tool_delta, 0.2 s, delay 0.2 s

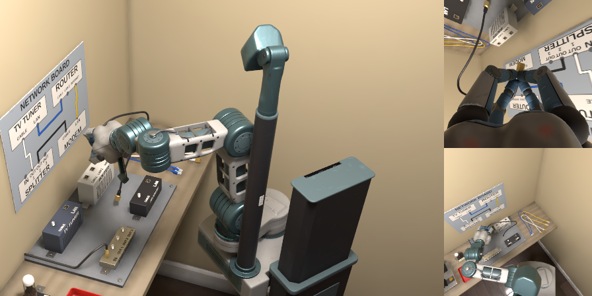R -265 997 1281, -47 63 62, -77 -63 6, 8, tips 0 -14 157, 10 0 155, 0 13 156, -13 0 157. Base. Camera 1312, 4 61 79, 100 -7 0

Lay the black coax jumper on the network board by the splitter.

R563484495505512501492t500500500i503500502m500485492r514500493 B500500500
